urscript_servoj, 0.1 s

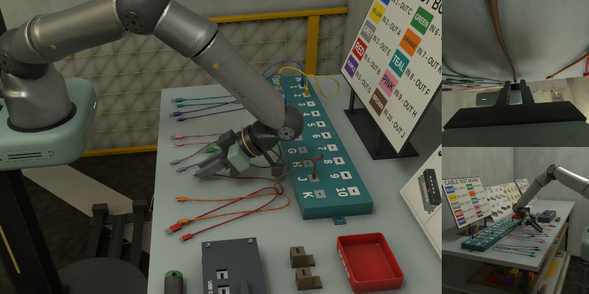R joints 33 63 20 81 -19 95 7, 423 -173 22, -80 18 -57, -22 -98 0, 21. Torso joints 564. Camera 432 -1041 656, 3 83 -55, 100 -7 -5
servoj([0.5819, 1.1031, 0.3447, 1.4198, -0.3376, 1.6538, 0.1138])
rq_move(207)
set_torso([0.564])

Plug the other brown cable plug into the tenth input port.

servoj([0.5816, 1.1081, 0.3428, 1.4192, -0.3395, 1.6477, 0.1133])
